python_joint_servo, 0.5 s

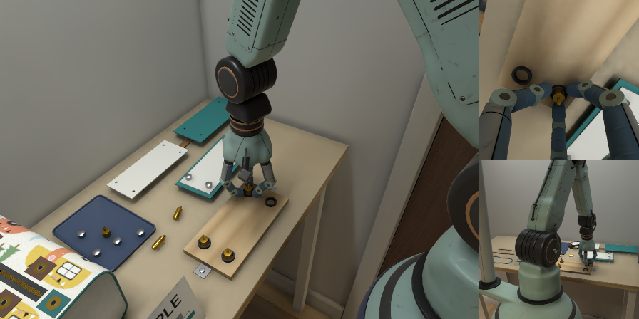R joints 4 26 127 2 19 -16, 363 -24 29, 0 0 -100, 98 18 0, 22, tips 0 -19 146, 16 9 146, -17 9 147. Torso joints 279. Base. Camera 12 346 540, 54 -54 -65, -72 -69 -3
arm.servo_j([0.063, 0.458, 2.216, 0.030, 0.339, -0.271])
arm.gripper.move(0.022)
arm.move_thumb(0.000, -0.019, 0.146)
arm.move_index(0.016, 0.009, 0.146)
arm.move_middle(-0.017, 0.009, 0.147)
torso.move(0.279)
base.move(0.000, 0.000, 0.000)

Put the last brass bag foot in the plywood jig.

arm.servo_j([0.017, 0.384, 2.187, 0.007, 0.443, -0.257])
arm.gripper.move(0.023)
arm.move_index(0.017, 0.010, 0.147)
arm.move_middle(-0.017, 0.009, 0.146)
